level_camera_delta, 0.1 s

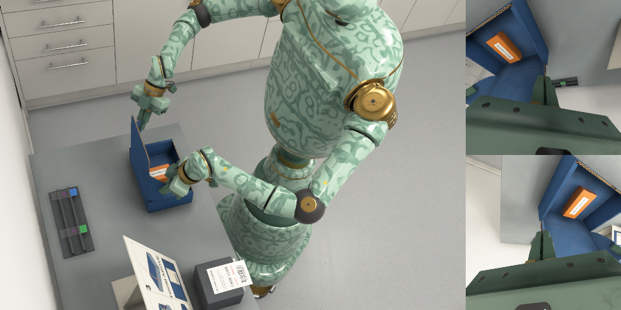R -106 1287 1045, -27 87 -42, 85 1 -52, 2. L -13 1283 812, -49 87 11, -24 -1 -97, 2. Base. Camera 1435, 12 80 59, 99 -15 0

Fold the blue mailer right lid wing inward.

R509502494499517502498 L503502509501483502498 B500500500
